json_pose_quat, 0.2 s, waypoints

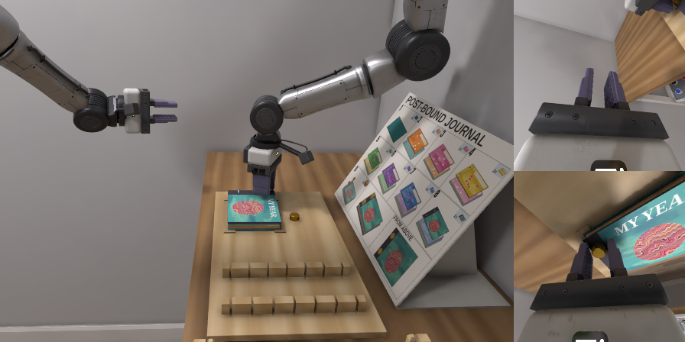R 203 -5 49, 1 0 -100, -92 39 0, 27. L 282 211 205, 26 -96 -6, -9 4 -99, 21. Base. Camera -688 86 452, 92 -8 -38, -7 -100 3
{"right": {"position": [0.203, -0.005, 0.049], "rotation": [0.003, -0.553, 0.833, -0.001], "gripper": 0.027}, "left": {"position": [0.282, 0.211, 0.205], "rotation": [0.062, -0.125, 0.718, -0.682], "gripper": 0.021}, "base": [0.000, 0.000, 0.000]}

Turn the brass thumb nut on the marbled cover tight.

{"right": {"rotation": [-0.001, -0.735, 0.678, -0.001]}, "left": {"position": [0.283, 0.211, 0.205]}}
